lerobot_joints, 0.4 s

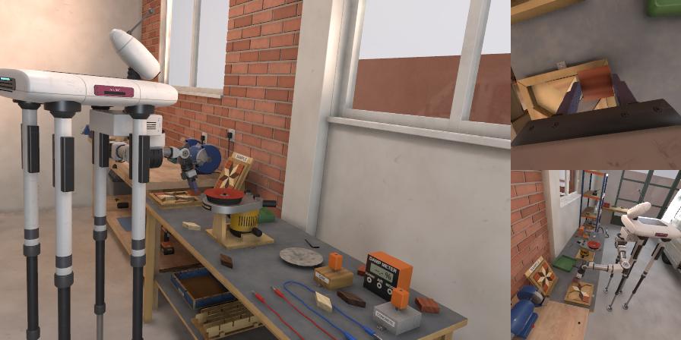R joints -87 84 94 99 94 67 4, 726 294 95, 33 -11 -94, -27 -96 1, 56. Torso joints 684. Base. Camera -621 -1395 646, 72 66 -19, 68 -72 9
{"j1.pos": -87.2, "j2.pos": 84.2, "j3.pos": 93.6, "j4.pos": 98.5, "j5.pos": 94.0, "j6.pos": 66.9, "j7.pos": 4.3, "grip.pos": 51, "t1.pos": 683.9, "forward.pos": 0.0, "left.pos": 0.0, "turn_left.pos": 0.0}

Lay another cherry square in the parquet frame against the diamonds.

{"j1.pos": -87.8, "j2.pos": 82.7, "j3.pos": 94.9, "j4.pos": 95.6, "j5.pos": 94.3, "j6.pos": 65.7, "j7.pos": 7.3, "grip.pos": 41, "t1.pos": 683.9, "forward.pos": 0.0, "left.pos": 0.0, "turn_left.pos": 0.0}
